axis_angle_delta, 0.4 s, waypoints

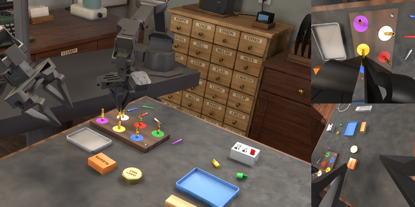R 513 -233 203, 42 49 -76, 63 -77 -15, 66. L 372 38 88, 0 -1 -100, 14 99 -1, 4. Camera 1185 -601 597, -65 63 -42, 65 75 10

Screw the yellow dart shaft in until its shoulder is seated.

right position: 0.0 0.0 0.0; rotation: 0.67 -0.06 -0.74 0.2
left position: -0.1 0.0 0.0; rotation: 0.00 -0.01 -1.00 49.5; gripper: 0.0
